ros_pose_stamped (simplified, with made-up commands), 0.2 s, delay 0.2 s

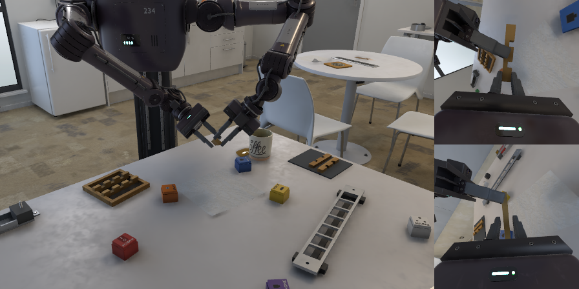R 311 245 131, 52 72 -46, 37 -68 -63, 26. L 357 266 155, 4 -67 -74, 23 73 -64, 19. Base. Camera 1435 242 640, -91 1 -42, 1 100 1
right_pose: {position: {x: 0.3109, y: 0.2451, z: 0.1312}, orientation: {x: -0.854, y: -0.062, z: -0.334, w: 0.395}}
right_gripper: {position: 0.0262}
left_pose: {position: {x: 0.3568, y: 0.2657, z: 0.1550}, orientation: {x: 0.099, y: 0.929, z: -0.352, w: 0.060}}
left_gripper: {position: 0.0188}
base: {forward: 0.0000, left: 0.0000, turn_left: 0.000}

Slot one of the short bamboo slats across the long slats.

right_pose: {position: {x: 0.3108, y: 0.2451, z: 0.1315}, orientation: {x: -0.853, y: -0.064, z: -0.337, w: 0.394}}
right_gripper: {position: 0.0002}
left_pose: {position: {x: 0.3568, y: 0.2657, z: 0.1548}, orientation: {x: 0.099, y: 0.929, z: -0.353, w: 0.060}}
left_gripper: {position: 0.0000}
